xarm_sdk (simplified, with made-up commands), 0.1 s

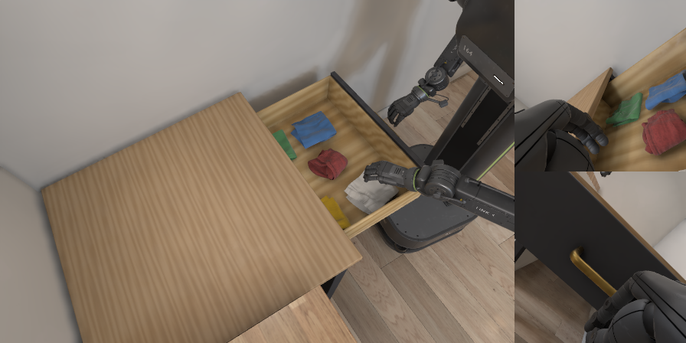R 180 -142 698, 31 3 -95, 94 10 31, 0, tips 11 34 105, 18 41 105, 3 41 105, -11 42 102, -23 44 92. L 433 79 853, 20 -29 -94, -54 77 -35, 30, tips 13 -18 105, 17 -61 105, 3 -61 105, -11 -61 102, -23 -63 92. Base. Camera 873 429 1802, -11 -48 -87, -92 38 -9
right.set_servo_cartesian([179.6, -142.0, 698.4, 161.8, 0.0, 96.1])
right.set_gripper_position(0)
right.move_thumb(11.5, 33.7, 104.7)
right.move_index(18.2, 40.6, 104.9)
right.move_middle(3.3, 41.2, 104.9)
right.move_ring(-10.8, 41.8, 102.3)
right.move_little(-23.3, 43.7, 92.1)
left.set_servo_cartesian([433.3, 78.7, 852.7, -159.6, -0.1, -145.0])
left.set_gripper_position(315)
left.move_thumb(12.7, -18.2, 104.7)
left.move_index(17.5, -60.8, 105.2)
left.move_middle(3.3, -60.5, 105.1)
left.move_ring(-10.9, -60.7, 102.4)
left.move_little(-23.3, -62.9, 91.5)
base.move(0.0, 0.0, 0.0)

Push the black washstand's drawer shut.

right.set_servo_cartesian([176.6, -142.3, 679.8, 168.1, 0.2, 96.7])
right.move_thumb(11.9, 37.1, 103.7)
right.move_index(18.3, 41.7, 105.0)
right.move_middle(3.4, 40.4, 104.5)
right.move_little(-23.2, 44.6, 92.1)
left.set_servo_cartesian([433.9, 77.0, 852.4, -159.7, -0.1, -145.1])
left.set_gripper_position(319)
left.move_thumb(12.2, -18.7, 104.7)
left.move_index(17.5, -61.0, 105.2)
left.move_middle(3.4, -61.2, 105.1)
left.move_ring(-10.8, -59.9, 102.3)
left.move_little(-23.2, -63.2, 91.5)
